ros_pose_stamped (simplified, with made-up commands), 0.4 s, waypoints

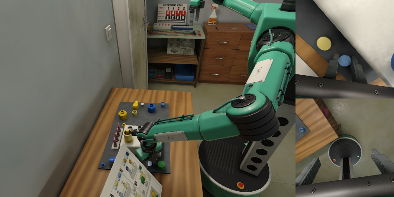R 495 -80 475, 0 0 -100, 0 -100 0, 110. L 422 655 23, 0 0 -100, -45 -89 1, 26. Base. Camera 197 1049 764, 39 -68 -62, -88 -48 -2
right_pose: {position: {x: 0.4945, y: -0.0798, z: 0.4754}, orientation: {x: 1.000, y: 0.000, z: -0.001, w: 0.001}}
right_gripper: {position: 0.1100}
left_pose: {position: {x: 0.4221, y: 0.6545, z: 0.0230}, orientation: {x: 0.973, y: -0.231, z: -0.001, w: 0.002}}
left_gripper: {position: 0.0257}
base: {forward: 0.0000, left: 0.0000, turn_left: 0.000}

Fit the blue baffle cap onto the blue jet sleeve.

right_pose: {position: {x: 0.4944, y: -0.0797, z: 0.4754}, orientation: {x: 1.000, y: 0.000, z: 0.000, w: 0.001}}
left_pose: {position: {x: 0.4190, y: 0.6513, z: 0.0736}, orientation: {x: 0.974, y: -0.225, z: 0.001, w: -0.001}}
left_gripper: {position: 0.0207}
base: {forward: 0.0002, left: -0.0001, turn_left: -0.001}
